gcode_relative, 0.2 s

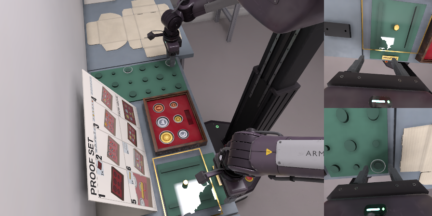R 221 -311 38, 0 0 -100, -15 -99 0, 58. L 314 308 99, 0 -1 -100, -15 -99 1, 81. Base. Camera 562 462 822, -21 -55 -81, -93 37 -1

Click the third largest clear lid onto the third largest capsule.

T1 G91 G1 X0.2 Y-0.2 Z-6.4
